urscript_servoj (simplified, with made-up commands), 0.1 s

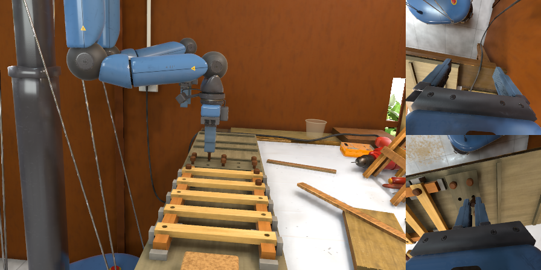R joints -3 -7 103 0 -96 16, 392 -198 89, 0 0 -100, 22 98 0, 13. L joints 18 -9 114 0 -105 -30, 364 305 137, 0 -1 -100, 21 98 -1, 94. Torso joints 814. Base. Camera 241 -1128 349, 13 96 -24, 99 -13 4
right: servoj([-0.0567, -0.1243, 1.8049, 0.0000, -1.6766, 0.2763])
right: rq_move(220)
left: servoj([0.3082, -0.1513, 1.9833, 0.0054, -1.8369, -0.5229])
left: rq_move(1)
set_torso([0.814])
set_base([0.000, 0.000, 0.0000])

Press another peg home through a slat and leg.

right: servoj([-0.0202, -0.1375, 1.8961, 0.0003, -1.7571, 0.2400])
right: rq_move(254)
left: servoj([0.3077, -0.1519, 1.9843, 0.0053, -1.8370, -0.5225])
